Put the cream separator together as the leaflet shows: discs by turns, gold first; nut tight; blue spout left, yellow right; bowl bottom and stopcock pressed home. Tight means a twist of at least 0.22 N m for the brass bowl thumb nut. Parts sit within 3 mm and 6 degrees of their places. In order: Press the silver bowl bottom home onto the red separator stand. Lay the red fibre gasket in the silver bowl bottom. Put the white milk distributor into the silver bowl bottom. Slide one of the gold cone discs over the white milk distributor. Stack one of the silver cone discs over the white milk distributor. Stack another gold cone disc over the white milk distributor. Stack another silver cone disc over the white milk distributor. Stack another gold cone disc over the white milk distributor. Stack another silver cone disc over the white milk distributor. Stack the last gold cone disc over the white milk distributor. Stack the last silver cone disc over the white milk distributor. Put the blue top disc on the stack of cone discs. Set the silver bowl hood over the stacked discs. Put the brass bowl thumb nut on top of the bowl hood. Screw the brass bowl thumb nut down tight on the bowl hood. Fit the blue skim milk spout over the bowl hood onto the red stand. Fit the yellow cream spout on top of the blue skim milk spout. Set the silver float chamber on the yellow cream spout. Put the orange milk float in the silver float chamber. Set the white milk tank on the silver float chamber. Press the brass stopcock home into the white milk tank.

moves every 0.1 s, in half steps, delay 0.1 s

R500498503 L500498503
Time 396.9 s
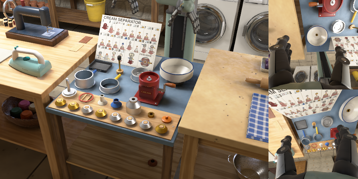C536 R486655671500600500587500451126t500425645i523574647m500574647r477574647e457567741 L563660615500600500413500550126t500576645i523426647m500426647r477426647e631573644

hold
B501500500
B502499501
R501500501 B503499501
B504499501
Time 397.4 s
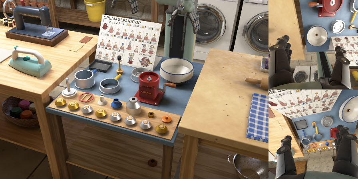C536 R485655671500600500587500451126t500425645i523574647m500574647r477574647e457567740 L562659614500600500413500549126t500576645i523426647m500426647r477426647e631573644

B505499501
B506498502
B506498502
B507498502
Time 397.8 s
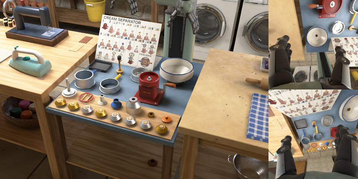C536 R484655668500600500588500452126t500425645i523574647m500574647r477574647e455567737 L561660612500600500413500549126t500576645i523426647m500426647r477426647e629573643

B508498502
B508497502
B509497503
B510497503
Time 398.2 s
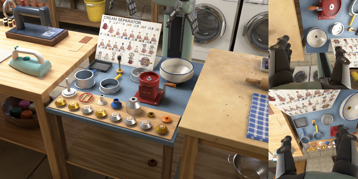C536 R482655665500600500588500452126t500425645i523574647m500574647r477574647e453568734 L560659610500600500412500548126t500576645i523426647m500426647r477426647e627573640

B510498503
B509498503
B510497503
L503498503 B510497503
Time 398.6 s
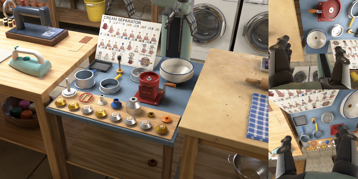C536 R480655661500600500588500453126t500425645i523574647m500574647r477574647e450568730 L558660606500600500412500548126t500576645i523426647m500426647r477426647e625573638

B510497503
B510497503
B510497502
B510497502
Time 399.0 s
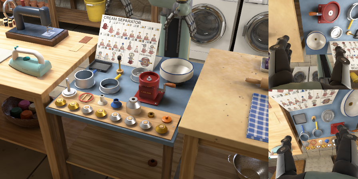C536 R477655657500600500589500454126t500425645i523574647m500574647r477574647e447567726 L556659603500600500412500547126t500576645i523426647m500426647r477426647e623573635

B510497503
B509498503
B508498502
B507498502
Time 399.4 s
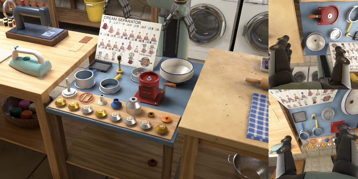C536 R475655653500600500589500455126t500425645i523574647m500574647r477574647e444567722 L554660600500600500411500546126t500576645i523426647m500426647r477426647e621573632

B507498502
B506498502
B505498502
B505498502
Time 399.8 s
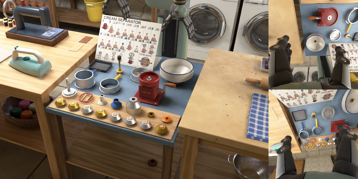C536 R473655651500600500589500455126t500425645i523574647m500574647r477574647e442567719 L553659598500600500411500546126t500576645i523426647m500426647r477426647e620573631

B504499501
B503499500
hold
hold
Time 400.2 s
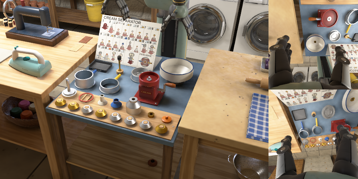C536 R473655650500600500589500455126t500425645i523574647m500574647r477574647e441567718 L552660597500600500411500545126t500576645i523426647m500426647r477426647e619573630

hold
hold
hold
hold
hold
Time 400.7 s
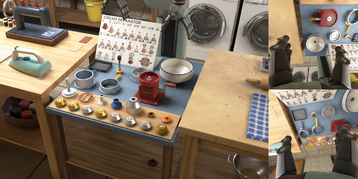C536 R473655650500600500589500455126t500425645i523574647m500574647r477574647e441567718 L552659597500600500411500545126t500576645i523426647m500426647r477426647e619573630

hold
hold
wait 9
B500497503
B500486512
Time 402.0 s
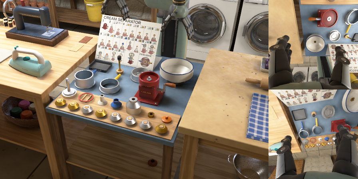C536 R473655650500600500589500455126t500425645i523574647m500574647r477574647e441567718 L552659597500600500411500545126t500576645i523426647m500426647r477426647e619573630

B499473524
B499467529
B499472524
B501486511
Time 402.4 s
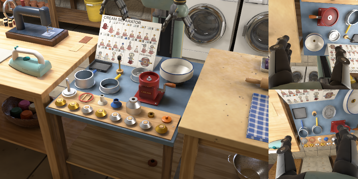C536 R469655650500600500592500462126t500425645i523574647m500574647r477574647e432568715 L552659602500600500408500539126t500576645i523426647m500426647r477426647e616573641

B506497503
B517502499
B528502500
B538501501
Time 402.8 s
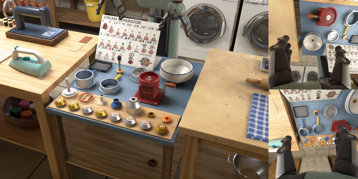C536 R468655646500600500593500463126t500425645i523574647m500574647r477574647e429567708 L551659599499600500408499538126t500576645i523426647m500426647r477426647e613573635

B544499500
B548498500
B547499500
B545499501
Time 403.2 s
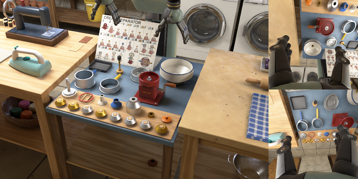C536 R458656626500600500593500463126t500425645i523574647m500574647r477574647e421568690 L542660580500600500408500538126t500576645i523426647m500426647r477426647e605573617

B539500501
B531500501
B520500500
hold
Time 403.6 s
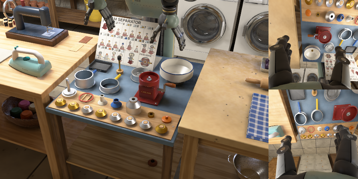C536 R453656612500600500593500463126t500425645i523574647m500574647r477574647e416567677 L537660565500600500407500538126t500576645i523426647m500426647r477426647e601573604

hold
hold
hold
hold
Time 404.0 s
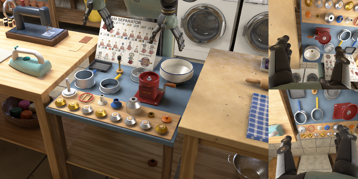C536 R453655613500600500593500463126t500425645i523574647m500574647r477574647e416567677 L537659567499600499407500538126t500576645i523426647m500426647r477426647e601573604

hold
hold
hold
hold
